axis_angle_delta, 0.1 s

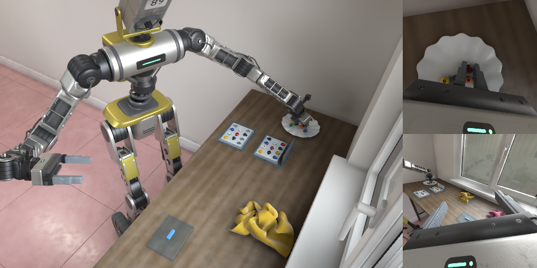R 355 -376 1095, 54 84 -7, 80 -48 36, 110. L 364 706 763, 6 59 -80, 99 -10 0, 16. Base. Camera 1053 -510 1821, -58 47 -67, 60 80 4

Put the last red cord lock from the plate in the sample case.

right position: 0.0 0.0 0.0
left position: 0.0 0.0 0.7; gripper: 1.0
base: 0.0 0.0 0.0
